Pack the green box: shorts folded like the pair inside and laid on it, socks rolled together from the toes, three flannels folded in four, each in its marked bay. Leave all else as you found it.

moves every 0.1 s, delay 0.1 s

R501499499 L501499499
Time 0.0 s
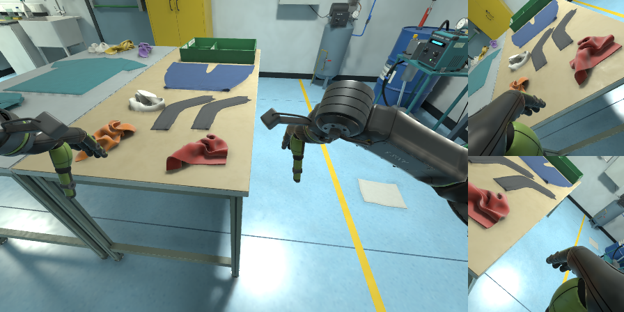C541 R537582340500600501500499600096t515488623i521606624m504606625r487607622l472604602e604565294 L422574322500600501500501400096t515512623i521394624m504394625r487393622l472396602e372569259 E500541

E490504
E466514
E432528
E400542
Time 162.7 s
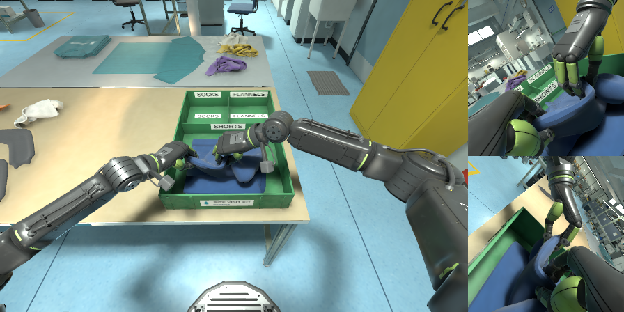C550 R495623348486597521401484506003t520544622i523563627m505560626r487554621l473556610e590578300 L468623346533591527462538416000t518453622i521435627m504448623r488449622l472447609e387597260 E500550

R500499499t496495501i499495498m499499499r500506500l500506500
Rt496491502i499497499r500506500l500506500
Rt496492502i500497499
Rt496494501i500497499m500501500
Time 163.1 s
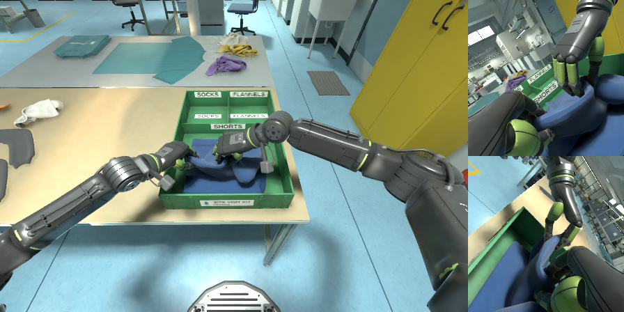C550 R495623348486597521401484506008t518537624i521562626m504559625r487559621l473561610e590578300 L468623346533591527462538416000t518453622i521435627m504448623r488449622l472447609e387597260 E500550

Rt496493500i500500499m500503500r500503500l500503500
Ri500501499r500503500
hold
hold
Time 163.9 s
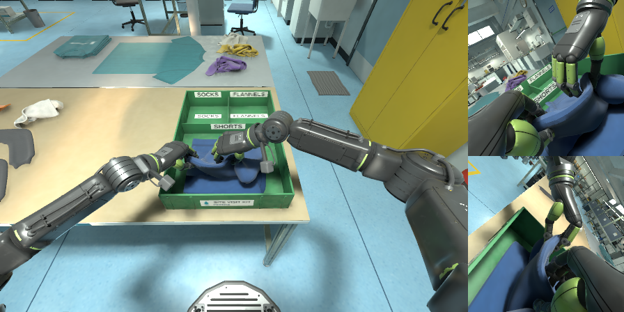C550 R495623348486597521401484506024t514526624i521566625m504565625r487565621l472567610e590578300 L467623346533591526462538416000t518453622i521435627m504448623r488449622l472447609e387597260 E500550

Rt501494500i500505500m500505500r500505500l500505500
Ri500502500
Rt501494500i500503500m500506500r500505500l500505500
hold
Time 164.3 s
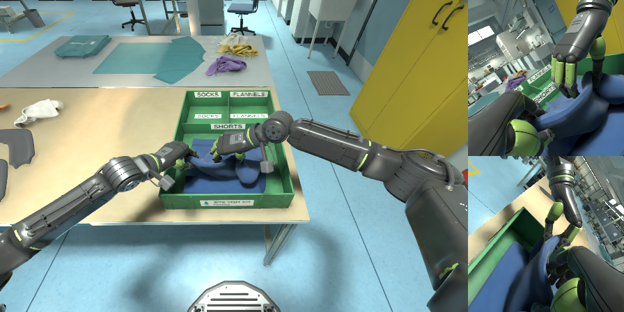C550 R495623348486597521401484506036t515520624i521571625m504570625r487571622l472573610e590578300 L468623346533591526462538416000t518453622i521435627m504448623r488449622l472447609e387597260 E500550

Rt500493500i500505500m500505500r500505500l500505500
hold
Rt499493500i500505500m500505500r500505500l500505500
hold
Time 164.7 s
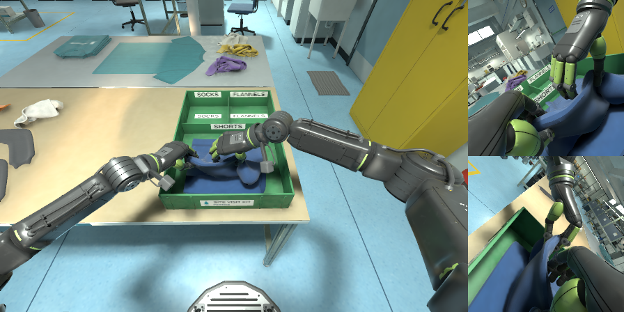C550 R495623348486597521401484506048t515513624i521576625m504576625r487576622l472578610e590578300 L468623346533591526462538416000t518453622i521435627m504448623r488449622l472447609e387597260 E500550

Rt500494500i500505500m500505500r500506500l500505500
Rr500504500
hold
Rt499499500
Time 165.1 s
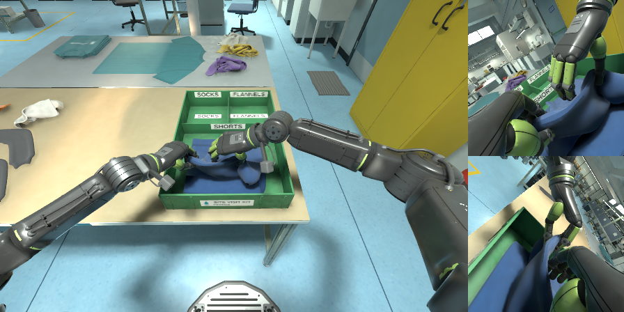C550 R495623348486597521401484506059t515507624i521581625m504581625r487582622l472584610e590578300 L468623346533591526462538416000t518453622i521435627m504448623r488449622l472447609e387597260 E500550

R503494498500501500500t499498500i500503500m500503500r500503500l500503500
R506486496500504500500
R508479496500507500500t499496500i500505500m500505500r500505500l500504499
R509477495501508500500
R509477495501508500500t500495500i500505500m501505500r500504500l500504499
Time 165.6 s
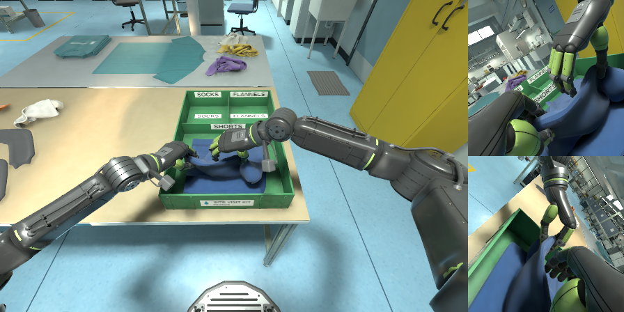C550 R497619347487597522402484512064t515506624i521585625m503585625r487585622l472587609e592576299 L468623346533591526462538416000t518453622i521435627m504448623r488449622l472447609e387597260 E500550

R509478495500508500500t500498500
R511481495498509500500m500503500r500503500l500503499
R515485494496512500500t500501500
R518489493495513501500t500500501i500502500m500502500r500502500
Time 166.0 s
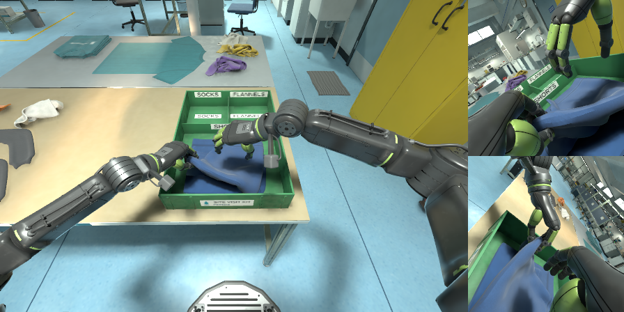C550 R501610346490597523404484524072t515502624i521589625m504589625r487590622l472591608e597572298 L467623346533591526462538416000t518453622i521435627m504448623r488449622l472447609e387597260 E500550

R519490493494514501500l501500500
R519490493494514501500t500499500i500502500m500502500r500502500
R519489493494514501500
R519490492494514501500t500498500i500502500m500502500r500502500l500502500
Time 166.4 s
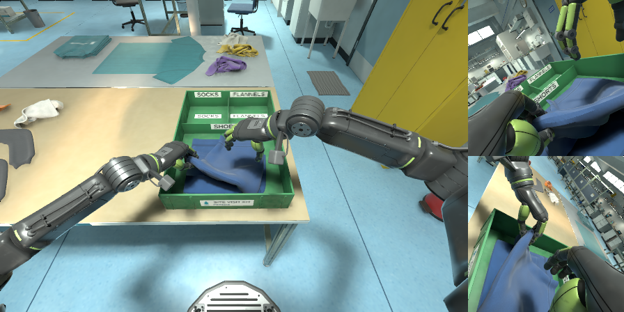C550 R507606343492598517410485542074t515502625i521591625m504591625r487591622l472592608e603570294 L467623346533591526462538416000t518453622i521435627m504448623r488449622l472447609e386597260 E500550

R518490492494514500500
R518489493495514500500i500502500m500502500r500502500l500503499e510490494
R518489493495513501500
R515492494495510501500
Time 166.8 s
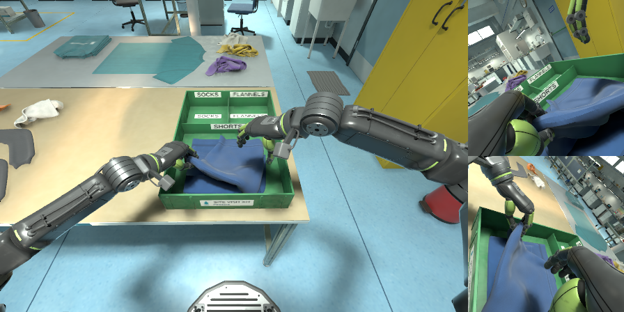C550 R516601340494599510423489563078t515500625i521593625m504593625r487594622l473593608e608567291 L467623346533591526462538416000t518453622i521435627m504448623r488449622l472447609e386597260 E500550

R507496497497505500500
hold
hold
R500499499
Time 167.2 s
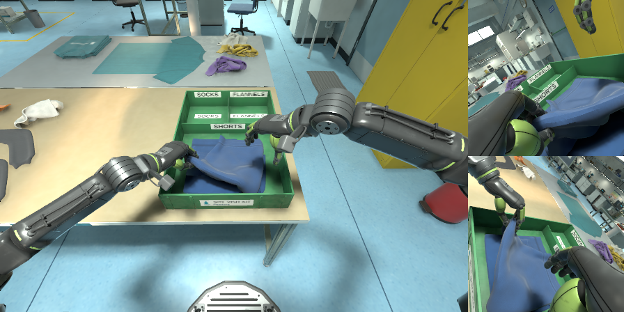C550 R520599339494600506430491571079t515500625i521594625m504594625r487595622l473596607e610566289 L467623346533591527462538416000t518453622i521435627m504448623r488449622l472447609e386597260 E500550

hold
R501499498500501500500i500499500r501499500l500499500 L500497499
R501501499500507500500t500501500m500499500 L500493503498499502500
R501504499499512499500t501500500i500498500r500498500l500499501 L499487508496499504500
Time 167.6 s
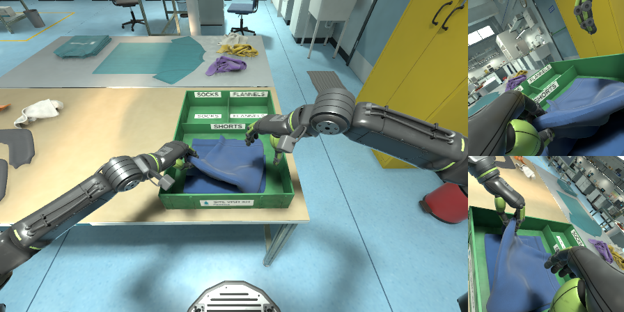C550 R520599339494600506431492572079t515500625i521594625m504594625r488594622l473595607e610566289 L467623346532591526462538415000t518453622i521435627m504448623r488449622l472447609e386597260 E500550

R501505499498515499500t501506501i500495501m500498500 L499485511495499504500
R502505500498516499500t500503500i500498500m500497500r500498500l500498501 L498485511494499504500
R502505499499516499500t500508500i500495500r500498500 L498485511494499505500
R502505498499515499500t500500499i500499500m500497500r500497500l500498501 L499483510495499505500
